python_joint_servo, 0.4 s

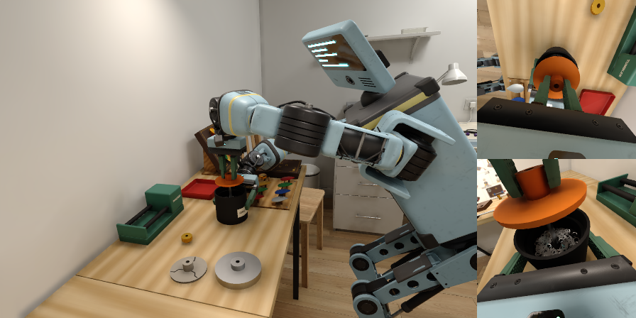R joints 108 -4 -84 63 -66 26 -45, 569 262 51, 9 93 -35, 100 -10 0, 103. L joints -29 139 72 88 109 -92 -52, 569 263 152, 0 1 -100, 99 -10 0, 25. Torso joints 295. Base. Camera 264 1026 479, 32 -89 -32, -95 -31 -6
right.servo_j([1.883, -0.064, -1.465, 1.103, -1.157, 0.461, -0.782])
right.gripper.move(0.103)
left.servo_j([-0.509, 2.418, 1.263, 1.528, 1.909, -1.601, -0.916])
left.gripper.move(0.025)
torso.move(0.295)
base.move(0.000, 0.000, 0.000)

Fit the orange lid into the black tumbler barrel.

right.servo_j([1.883, -0.064, -1.464, 1.100, -1.156, 0.462, -0.783])
right.gripper.move(0.102)
left.servo_j([-0.520, 2.414, 1.255, 1.538, 1.900, -1.583, -0.912])
left.gripper.move(0.000)
